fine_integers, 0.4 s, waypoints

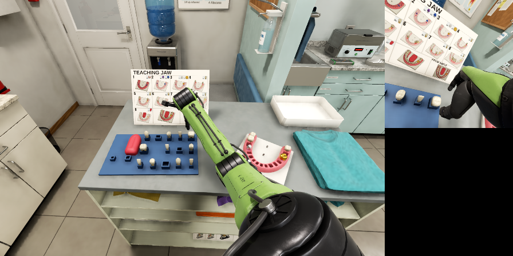R 581 -467 131, 1 1 -100, 49 -87 0, 29, tips 15 16 124, 15 77 126, 6 43 74, -10 40 66. Base. Head -42 42. Camera 112 -56 661, 55 -50 -67, -67 -74 0
58149,-46685,13116,-30369,-7858,-191,2920,1542,1603,12446,1522,7703,12586,647,4342,7423,-1018,4046,6588,0,0,0,-7317,7324

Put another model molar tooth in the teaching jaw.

58140,-46739,13128,-30357,-7844,-213,2982,1555,1561,12446,1521,7686,12584,574,4353,7349,-1018,4046,6597,-459,-14,669,-7317,7324
